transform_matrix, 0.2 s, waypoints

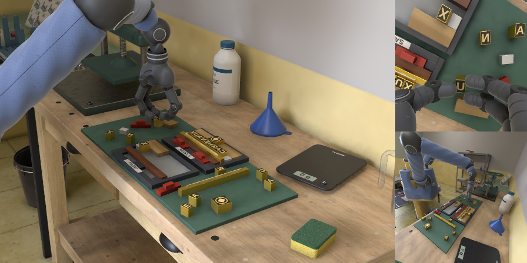R 681 -472 948, 0 0 -100, 10 99 0, 11, tips 0 -18 159, 15 15 160, -15 15 160. Base. Camera -680 -1281 1626, 81 41 -42, 45 -89 1
matrix: -0.995 0.102 -0.003 0.681 0.102 0.995 -0.001 -0.472 0.003 -0.001 -1.000 0.948; gripper: 0.011; thumb: 0.000 -0.018 0.159; index: 0.015 0.015 0.160; middle: -0.015 0.015 0.160
base: 0.000 0.000 0.000

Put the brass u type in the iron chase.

matrix: -0.992 -0.125 -0.007 0.669 -0.125 0.992 0.007 -0.476 0.006 0.008 -1.000 0.957; gripper: 0.000; thumb: 0.000 -0.011 0.155; index: 0.015 0.009 0.157; middle: -0.015 0.009 0.157
